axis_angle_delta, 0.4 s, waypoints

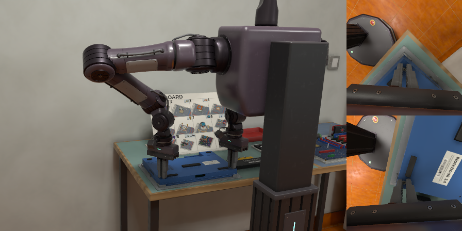R 233 -22 44, 0 0 -100, 93 36 0, 7. L 232 278 44, 0 -1 -100, 79 61 -1, 7. Base. Camera -906 702 570, 90 -36 -24, -37 -93 2

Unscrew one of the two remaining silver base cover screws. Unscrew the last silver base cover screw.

right position: -0.1 0.0 0.0; rotation: -0.03 0.00 1.00 2.7; gripper: 2.2
left position: 0.0 0.1 0.0; rotation: 0.02 0.01 1.00 2.6; gripper: 2.2
base: 0.0 0.0 0.0
